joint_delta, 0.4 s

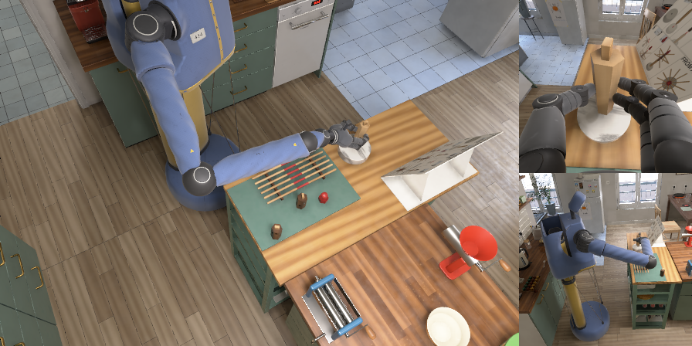R joints 68 31 -86 99 -23 -8 164, 840 180 1044, 33 81 -48, 92 -40 -3, 30, tips 0 -27 176, 15 28 178, -15 24 177. Torso joints 842. Base. Camera 1073 -910 2419, -29 42 -86, 80 60 3

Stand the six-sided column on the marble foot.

R499499490500513491494485t500513496i500487496m500494498 B500500500
